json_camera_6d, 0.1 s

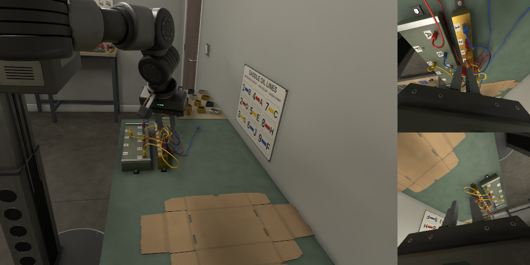R -90 -17 722, -2 64 77, -98 -15 9, 27. L -194 -93 1172, 1 100 3, 98 -1 -20, 11. Base. Camera 1496, 9 -89 -44
{"right": {"position": [-0.090, -0.017, 0.722], "rotation": [-0.171, 0.754, -0.634, -0.985, -0.146, 0.092], "gripper": 0.027}, "left": {"position": [-0.194, -0.093, 1.172], "rotation": [0.195, -0.028, 0.980, 0.981, -0.006, -0.196], "gripper": 0.011}, "base": [0.000, 0.000, 0.000]}

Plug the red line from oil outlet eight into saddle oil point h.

{"right": {"position": [-0.090, -0.017, 0.722], "rotation": [-0.171, 0.754, -0.634, -0.985, -0.146, 0.092], "gripper": 0.027}, "left": {"position": [-0.244, -0.092, 1.128], "rotation": [0.056, 0.216, 0.975, 0.996, 0.058, -0.070], "gripper": 0.000}, "base": [0.000, 0.000, 0.000]}
